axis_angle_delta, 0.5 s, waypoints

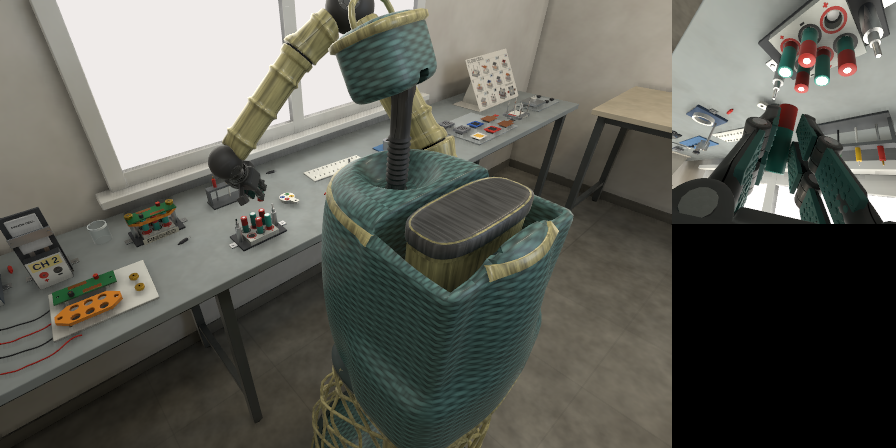R 571 77 1031, 44 -50 -74, 78 63 3, 20. Base. Camera -427 508 1637, 66 -48 -58, -61 -79 -3

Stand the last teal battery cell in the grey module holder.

position: -2.4 6.1 -6.3; rotation: -0.40 -0.31 0.86 20.2; gripper: 0.0
